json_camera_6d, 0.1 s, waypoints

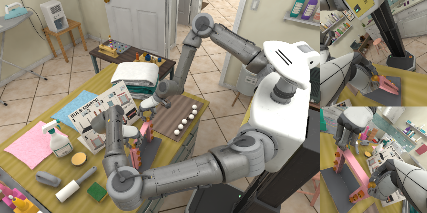R -68 67 1164, 1 69 72, -100 7 -6, 16, tips 16 34 134, 26 66 135, 6 67 134, -11 44 66. L -134 196 1042, 0 68 73, -95 23 -21, 16, tips 16 -35 134, 25 -67 135, 6 -67 134, -11 -44 66. Base. Camera 1120, -1 -69 -72
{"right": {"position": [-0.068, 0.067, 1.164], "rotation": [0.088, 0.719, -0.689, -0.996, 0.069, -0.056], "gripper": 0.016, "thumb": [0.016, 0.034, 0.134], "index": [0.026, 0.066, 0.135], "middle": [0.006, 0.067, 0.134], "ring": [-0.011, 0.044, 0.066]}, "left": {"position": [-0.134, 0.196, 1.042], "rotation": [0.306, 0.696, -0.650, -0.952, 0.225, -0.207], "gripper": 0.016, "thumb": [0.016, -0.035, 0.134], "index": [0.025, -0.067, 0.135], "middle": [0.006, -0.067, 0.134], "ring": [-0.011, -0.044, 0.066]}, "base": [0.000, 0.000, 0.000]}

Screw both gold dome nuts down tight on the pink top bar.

{"right": {"position": [-0.068, 0.067, 1.163], "rotation": [0.088, 0.720, -0.688, -0.996, 0.068, -0.056], "gripper": 0.002, "thumb": [0.018, 0.058, 0.125], "index": [0.024, 0.055, 0.131], "middle": [0.006, 0.057, 0.130], "ring": [-0.011, 0.044, 0.064]}, "left": {"position": [-0.133, 0.195, 1.042], "rotation": [0.040, 0.725, -0.688, -0.999, 0.033, -0.024], "gripper": 0.002, "thumb": [0.019, -0.060, 0.125], "index": [0.024, -0.056, 0.132], "middle": [0.006, -0.058, 0.131], "ring": [-0.011, -0.044, 0.065]}, "base": [0.000, 0.001, 0.001]}
